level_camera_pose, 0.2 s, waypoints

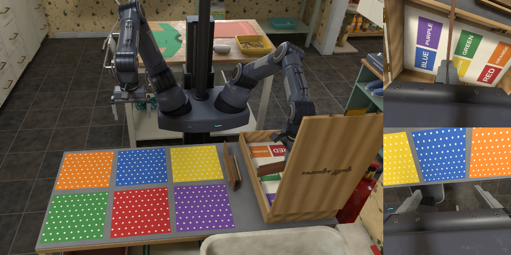R -209 726 982, 0 100 0, -99 0 -11, 110. L 362 811 827, 0 100 0, -28 0 96, 3. Base. Camera 946, 1 62 78, 100 -2 0
R448681495500600500401500489110 L591703457500600500472500596003 B500500500

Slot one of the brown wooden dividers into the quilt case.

R448681496500600500401500489110 L594703455500600500485500599000
